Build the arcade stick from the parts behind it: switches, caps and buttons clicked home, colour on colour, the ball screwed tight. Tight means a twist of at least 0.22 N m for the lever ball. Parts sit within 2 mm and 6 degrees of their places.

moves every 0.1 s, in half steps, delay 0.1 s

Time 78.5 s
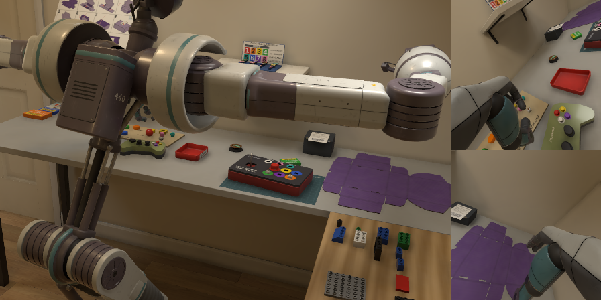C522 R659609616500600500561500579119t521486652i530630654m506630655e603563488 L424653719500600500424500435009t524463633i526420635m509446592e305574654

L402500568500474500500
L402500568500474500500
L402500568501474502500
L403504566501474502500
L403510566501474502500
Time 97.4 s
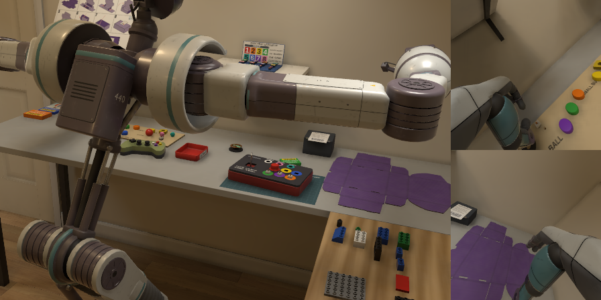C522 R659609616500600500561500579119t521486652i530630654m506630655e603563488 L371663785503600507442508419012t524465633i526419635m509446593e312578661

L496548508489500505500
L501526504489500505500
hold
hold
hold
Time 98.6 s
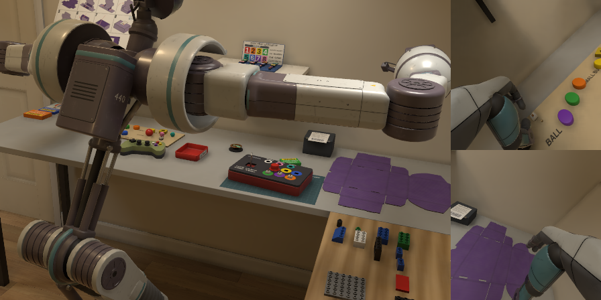C522 R659609616500600500561500579119t521486652i530630654m506630655e603563488 L371673786500600500442500418012t524465633i526419635m509446593e318583666

L512532492500498500500
L507526496
L503518497
hold
L500502500
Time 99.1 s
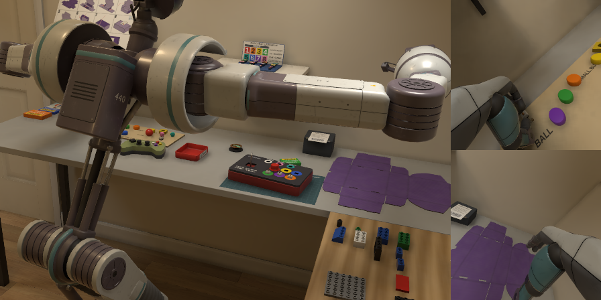C522 R659609616500600500561500579119t521486652i530630654m506630655e603563488 L373679784500600500443500418012t524465633i526419635m509446593e319584666

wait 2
Lt499499500i500503500
Lt500497500i501505500
Li501505500
Lt500497500i501505500
Li500505500
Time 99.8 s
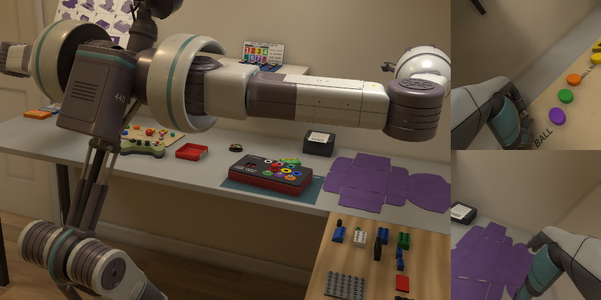C522 R659609616500600500561500579119t521486652i530630654m506630655e603563488 L373679784500600500443500418008t524462633i527423635m509446593e319584666

Lt500498500i500505500
Lt500500499i500502500
Lt500498498i500502498m500500499
Lt501494497i501505497m500501496
Lt501491496i501508496
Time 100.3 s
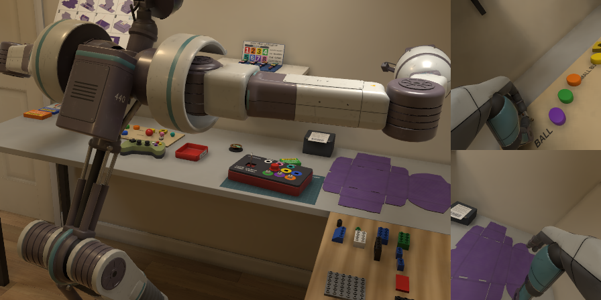C522 R659609616500600500561500579119t521486652i530630654m506630655e603563488 L373679784500600500443500418004t524461633i527428635m509446593e319584666

L500496500502500499500t501492497i501507497m500500496
L500488500t501491497i501508497m500500496
L499470498504502499500m500500496
L501450497504504499500t502491497m500500496
L508428491508508498500t502490497i502509496m500500496
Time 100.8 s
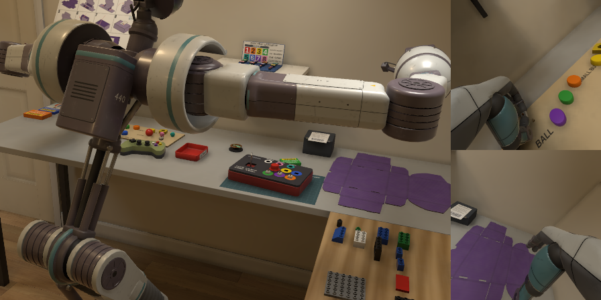C522 R659609616500600500561500579119t521486652i530630654m506630655e603563488 L373678784500600501443501418001t523459632i527429635m509446587e318583665

L521412481511512496500
L538410467511516496500t502490496m500500496
L561420454502518499500
L583446443494520502500e496480499
L595472437489520504500m500498498e504484505
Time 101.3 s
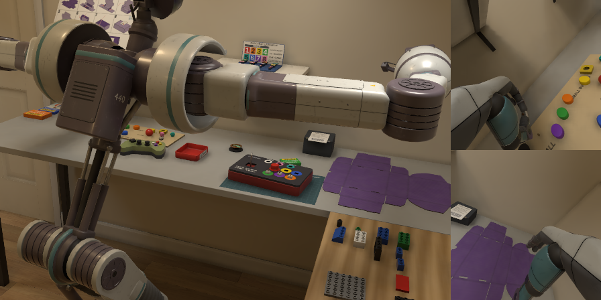C522 R659609616500600500561500579119t521486652i530630654m506630655e603563488 L380657778502600508434508425000t523458633i528429635m509446580e310577659

L601494433490520503500
L602500430494518502500
L599500429498518501500
L599500427498518501500
L599502427498520501500
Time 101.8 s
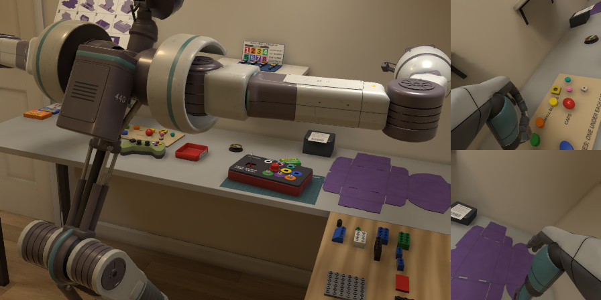C522 R659609616500600500561500579119t521486652i530630654m506630655e603564488 L404653762501600503423503436001t523458633i528429635m509444579e311575661

L601500428498520501500e518500517
L599502429500520500500
L599498429500518500500
L597502428500518500500
L599500429499520498500
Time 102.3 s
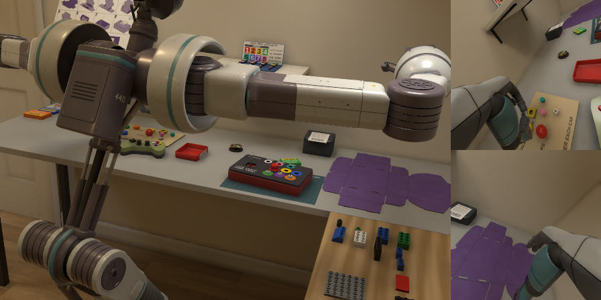C522 R659609616500600500561500579119t521486652i530630654m506630655e603563488 L428653743500600503414502450001t523458633i528429635m509444579e316577665

L599500429497520499500e539508532
L599500429498520501500
L599500429500518500500t503491496
L599502427500518500500
L599500429500518500500e558514536
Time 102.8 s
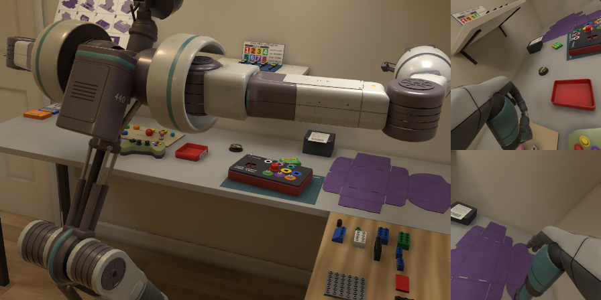C522 R659609616500600500561500579119t521486652i530630654m506630655e603563488 L453653725501600503406502465001t523458633i528429635m509444579e326580672

L599498429500520500500e564510539
L601498428500520500500e569512539
L599502427498520501500e573516538
L599502429500518500500e576516537
L599498429500518500500e582514535
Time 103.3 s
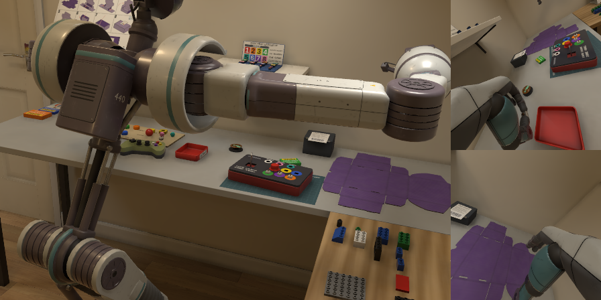C522 R659609616500600500561500579119t521486652i530630654m506630655e603563488 L478653707501600502402501481001t524458633i528429635m509444579e342583682

L599500427500520500500e588516533
L599498429500520500500e589514531
L599500429500518500500e592514528
L599500429500518500500e598514524
L599500427500520500500e601514521
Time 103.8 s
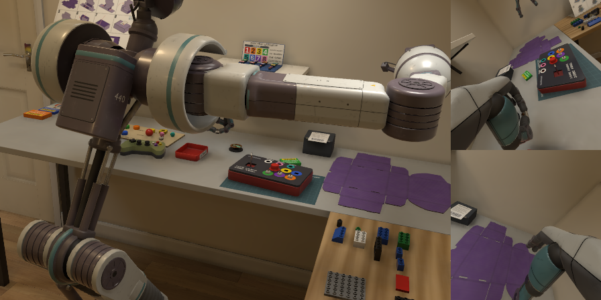C522 R659609616500600500561500579119t521486652i530630654m506630655e603563488 L502653689500600503400501497001t524458633i528429635m509444579e364587690

L599500429500520500500e604512518
L599500429500518500500e607512513
L599500427500518500500e607510508
L599500427500518500500t504490496e610508503
L599500427500520500500e611508499
